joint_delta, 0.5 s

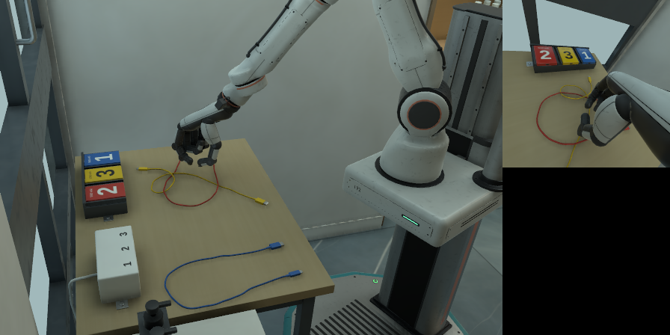R joints 56 22 123 -95 -7 114, 424 -431 55, 17 17 -97, 43 -90 -8, 3, tips 24 49 155, 26 85 157, 9 62 106, -14 57 94, -30 55 85. Torso joints 526. Base. Camera 1056 572 773, -55 -66 -52, -78 62 4

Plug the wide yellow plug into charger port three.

R585500488381152392499t500500500i500500500m500500500l501500499 B500500500
